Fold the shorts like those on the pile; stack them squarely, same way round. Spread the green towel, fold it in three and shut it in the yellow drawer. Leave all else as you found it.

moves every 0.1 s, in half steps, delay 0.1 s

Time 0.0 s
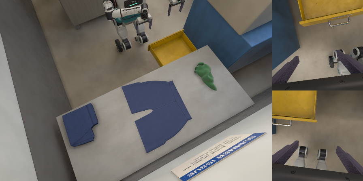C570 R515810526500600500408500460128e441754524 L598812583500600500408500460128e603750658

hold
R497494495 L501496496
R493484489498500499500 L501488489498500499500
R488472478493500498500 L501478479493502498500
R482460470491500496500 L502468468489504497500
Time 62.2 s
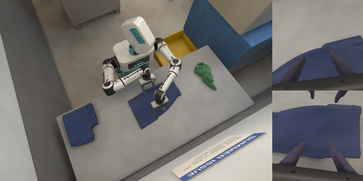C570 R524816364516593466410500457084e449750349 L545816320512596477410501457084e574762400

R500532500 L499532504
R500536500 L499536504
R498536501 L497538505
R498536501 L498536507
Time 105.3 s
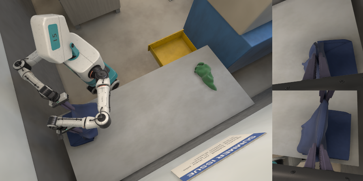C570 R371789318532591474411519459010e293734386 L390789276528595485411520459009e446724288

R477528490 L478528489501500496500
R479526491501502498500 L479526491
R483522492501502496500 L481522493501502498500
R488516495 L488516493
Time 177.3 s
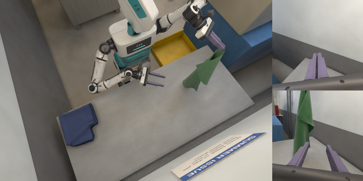C570 R550756364596517479479500402059e416771357 L620679379575543449451485414003e601683474

R550498540500508500500e597526499 L504518501497484511500
R553498542500508500500 L505518503497484511500
R552498540500508500500 L505516503497482511500
R550498540500508500500 L502516501497484511500
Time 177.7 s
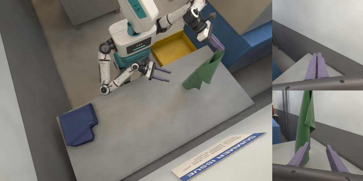C570 R561755373595517473473500404059e436778357 L621683380577548458464479409003e599682470

R545498538500508500500 L502516501497486511500
R538498533500506500500 L502514501496486509500
R529498523500504500500 L502510501498490507500
R519500516500504500500e535494507 L502506499499494504500
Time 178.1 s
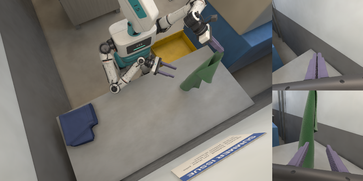C570 R570755380593517468468500405059e455781362 L621686380577553465476474406003e598681467

R510500508e517494502
Re504498501 L501500502501498502500
hold
hold
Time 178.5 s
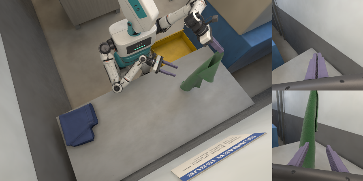C570 R572755382593517467466500406059e459781363 L622687380577555467478474406003e597680466

hold
hold
hold
hold
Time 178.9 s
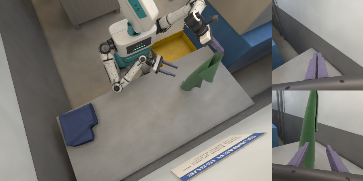C570 R572755382593517467466500406059e459781363 L622687380577555467478474406003e597680466

hold
hold
hold
hold
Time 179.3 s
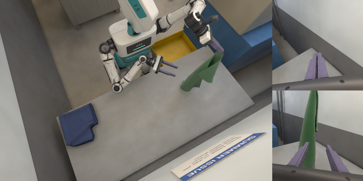C570 R572755382593517467466500406059e459781363 L622687380577555467478474406003e597680466

hold
hold
hold
hold
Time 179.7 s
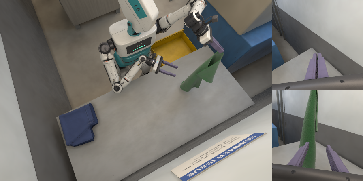C570 R572755382593517467466500406059e459781363 L622687380577555467478474406003e597680466

hold
hold
hold
hold
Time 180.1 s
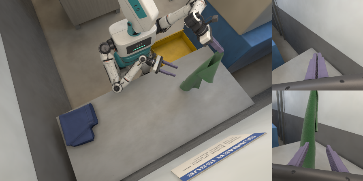C570 R572755382593517467466500406059e459781363 L622687380577555467478474406003e597680466

hold
hold
hold
hold
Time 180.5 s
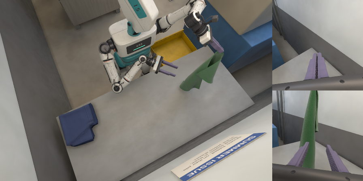C570 R572755382593517467466500406059e459781363 L622687380577555467478474406003e597680466

hold
hold
hold
hold
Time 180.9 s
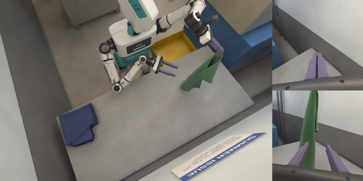C570 R572755382593517467466500406059e459781363 L622687380577555467478474406003e597680466

hold
hold
hold
hold
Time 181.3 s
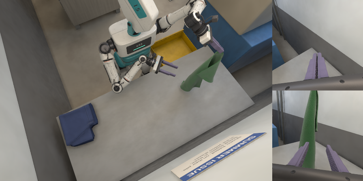C570 R572755382593517467466500406059e459781363 L622687380577555467478474406003e597680466

hold
hold
hold
hold
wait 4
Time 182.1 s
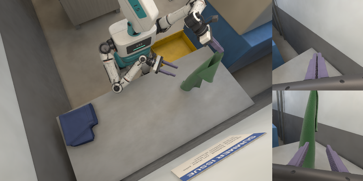C570 R572755382593517467466500406059e459781363 L622687380577555467478474406003e597680466

hold
hold
hold
hold
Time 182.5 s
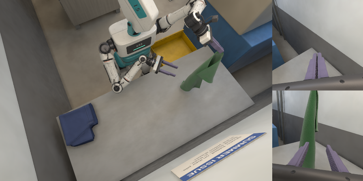C570 R572755382593517467466500406059e459781363 L622687380577555467478474406003e597680466

hold
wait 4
R508498498500496500500
R516498491500492500493
R527496484500488500500
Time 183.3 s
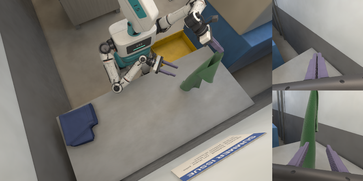C570 R572755382593517467467500406059e459780362 L622687380577555467478474406003e597680466

R536494480499484498485
R543494476499482498500
R547494475499480498480
R543492476499480496500
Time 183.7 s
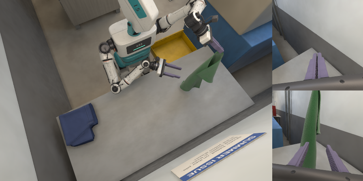C570 R580754378596517478478500402051e457777359 L622687380577555467478474406003e597680466

R536492478499482496497
R527494484499486498500
R520496488499492498500
R511500493500496500500 L500500500
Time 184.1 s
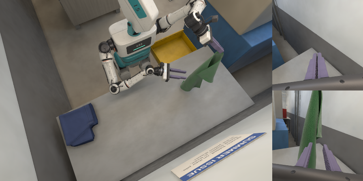C570 R588752373599514491491500400036e456770356 L622687380577555467478474406003e597680466

hold
hold
R499500502
hold
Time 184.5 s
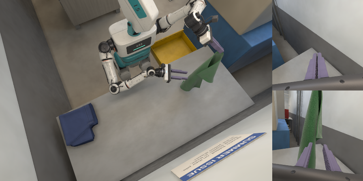C570 R590752372599514493493500400036e456769355 L622687380577555467478474406003e597680465

R504498501499502498500
R508498500
R512496499499504498500
R516494500499508498500
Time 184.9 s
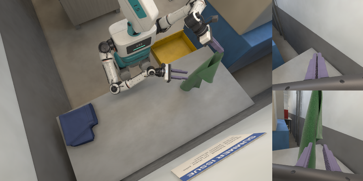C570 R590752372599514492492500400036e457770356 L622687380577555467478474406003e597680465

R520494499499508498500
R522494498499508496500
R524494498501510496500
R525492500501510496500
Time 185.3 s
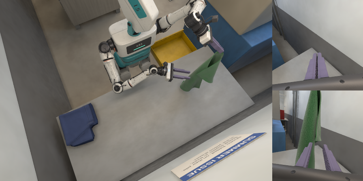C570 R595751372598512486486499401036e463772359 L622687380577555467478474406003e597680465

R523492500499510496500
R522494498499510496500
R523494500499510496500
R523494500499508496500
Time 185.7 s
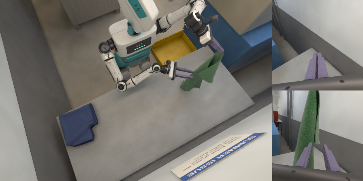C570 R600749372597509479479500402036e470775364 L622687380577555467478474406003e597680465

R524496498
R523498492499502498500e518490504
R523498492
R523500492
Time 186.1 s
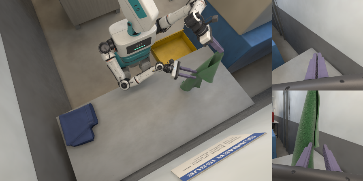C570 R605748371597507475475500403036e475775367 L622687380577555467478474406003e597681465

R522500490
R519500487
R515500486
R513500486
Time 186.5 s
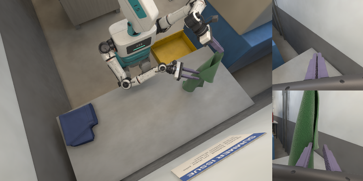C570 R610748369597507475475500403036e478773367 L622687380577555467478474406003e597681465

R510500489
R507500494
R503500497
hold
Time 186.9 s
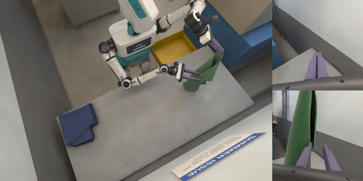C570 R612748366597506475475500403036e479772367 L622687380577555467478474406003e597681465

hold
hold
hold
hold
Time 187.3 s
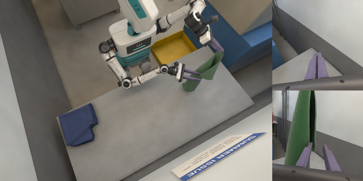C570 R613748366597506475475500403036e479772367 L622687380577555467478474406003e597681465

hold
hold
hold
hold
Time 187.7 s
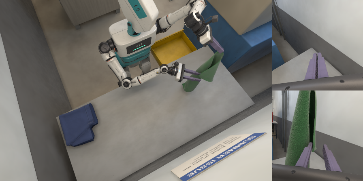C570 R613748366597507475475500403036e479772367 L622687380577555467478474406003e597681465

hold
hold
hold
hold
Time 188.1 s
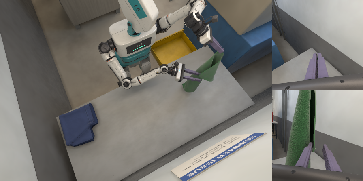C570 R613748366597507475475500403036e479772367 L622687380577555467478474406003e597681465

hold
hold
hold
hold
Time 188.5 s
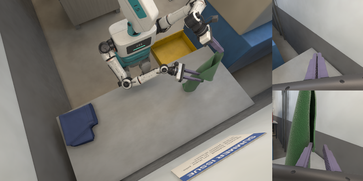C570 R613748366597507475475500403036e479772367 L622687380577555467478474406003e597681465

hold
hold
hold
hold
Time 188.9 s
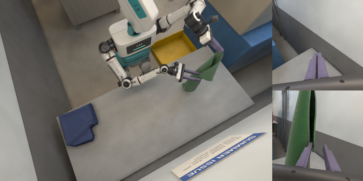C570 R613748366597507475475500403036e479772367 L622687380577555467478474406003e597681465

hold
hold
hold
hold
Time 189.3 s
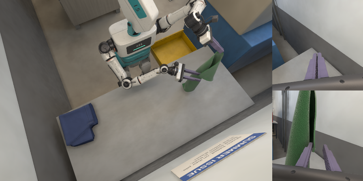C570 R613748366597507475475500403036e479772367 L622687380577555467478474406003e597681465

hold
hold
hold
hold
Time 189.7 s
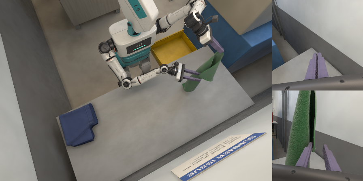C570 R613748366597507475475500403036e479772367 L622687380577555467478474406003e597681465

hold
hold
hold
hold
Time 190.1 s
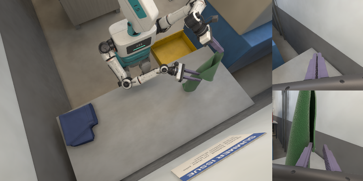C570 R613748366597507475475500403036e479772367 L622687380577555467478474406003e597681465

hold
hold
hold
hold
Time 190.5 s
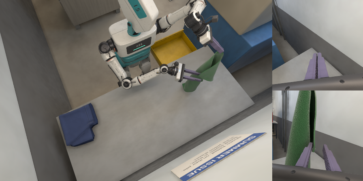C570 R613748366597507475475500403036e479772367 L622687380577555467478474406003e597681465

hold
hold
hold
hold
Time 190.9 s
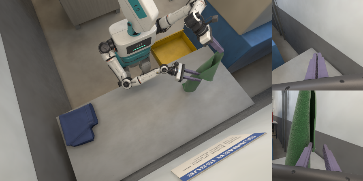C570 R613748366597507475475500403036e479772367 L622687380577555467478474406003e597681465

hold
hold
hold
hold
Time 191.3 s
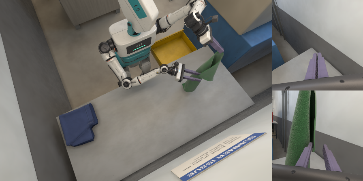C570 R613748366597507475475500403036e479772367 L622687380577555467478474406003e597681465

hold
hold
hold
hold
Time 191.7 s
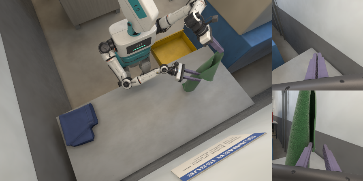C570 R613748366597507475475500403036e479772367 L622687380577555467478474406003e597681465

hold
hold
hold
hold
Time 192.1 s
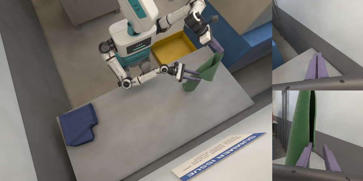C570 R613748366597507475475500403036e479772367 L622687380577555467478474406003e597681465

hold
hold
hold
hold
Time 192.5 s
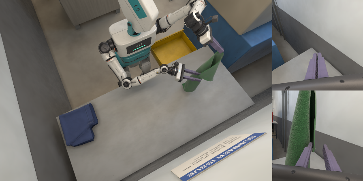C570 R613748366597507475475500403036e479772367 L622687380577555467478474406003e597681465

hold
hold
hold
hold
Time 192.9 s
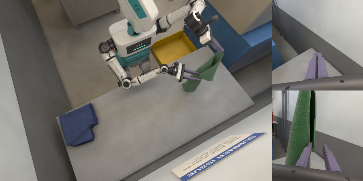C570 R613748366597507475475500403036e479772367 L622687380577555467478474406003e597681465

hold
R501500498
R502500493
R504500491501500502500
R506500492
R509500494
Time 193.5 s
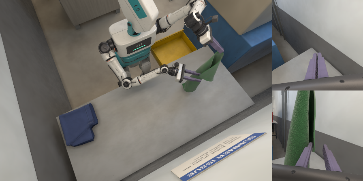C570 R613748365597507475475500403036e479771367 L622687380577555467478474406003e597681465

R509502495
R507502496
R505500497
R505500497
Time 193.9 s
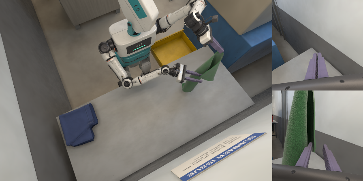C570 R615749364597507475475500403036e481770367 L622687380577555467478474406003e597681465

hold
hold
hold
hold
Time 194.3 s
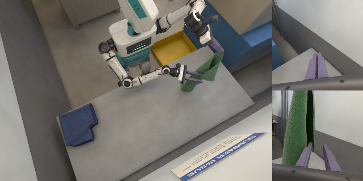C570 R616749363597507475475500403036e481770368 L622687380577555467478474406003e597681465

hold
R499500502
hold
hold
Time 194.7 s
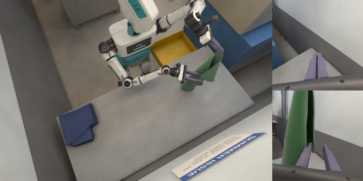C570 R616749364597507475475500403036e481770368 L622687380577555467478474406003e597681465

hold
hold
hold
hold
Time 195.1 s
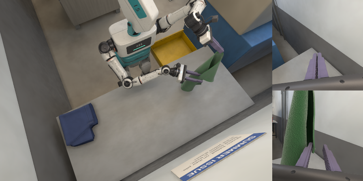C570 R615749364597507475475500403036e481770368 L622687380577555467478474406003e597681465

hold
hold
hold
hold
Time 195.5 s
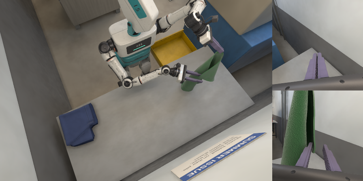C570 R615749364597507475475500403036e481770368 L622687380577555467478474406003e597681465

hold
hold
hold
hold
